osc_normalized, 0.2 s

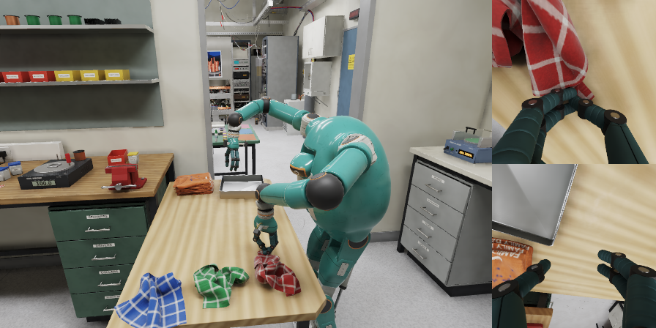R 444 -231 206, 14 12 -98, -32 95 7, 70, tips 0 -44 145, 12 43 147, -12 43 146. L 342 230 23, 0 -1 -100, 80 -60 1, 0, tips 0 1 141, 12 -4 144, -12 -2 144. Base. Camera 495 1114 668, -9 -94 -32, -99 10 -2

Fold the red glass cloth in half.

[0.000, 0.000, 0.000, 0.000, 0.000, 0.000, -0.12, 0.000, 0.000, 0.000, 0.000, 0.000, 0.000, 0.000, 0.000, 0.000, 0.004, -0.003, 0.046, 0.000, 0.000, 0.000, 0.84, 0.000, 0.049, 0.018, 0.000, -0.041, 0.013, 0.000, -0.043, 0.013, 0.000, 0.000, 0.000]
